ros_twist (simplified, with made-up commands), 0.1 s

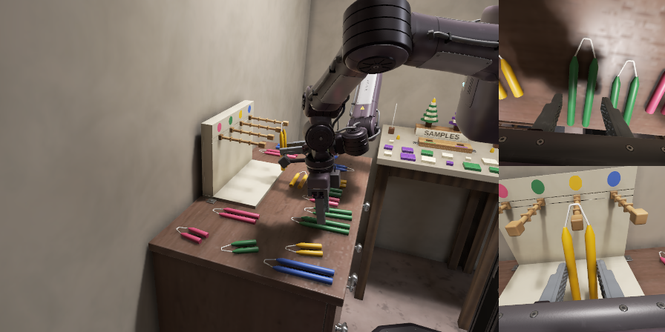R 567 -41 118, 96 1 -27, 1 -100 0, 39. L 405 158 40, -17 -1 -99, 5 -100 0, 53. Base. Camera 301 953 501, 33 -86 -40, -93 -37 3

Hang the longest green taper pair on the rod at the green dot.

right_twist: {linear: {x: 0.194, y: 0.003, z: -0.006}, angular: {x: -0.03, y: -0.34, z: -0.01}}
right_gripper: {position: 0.030}
left_twist: {linear: {x: -0.004, y: -0.002, z: -0.065}, angular: {x: 0.00, y: 0.00, z: 0.00}}
left_gripper: {position: 0.053}
cmd_vel: {linear: {x: 0.000, y: 0.000}, angular: {z: 0.00}}
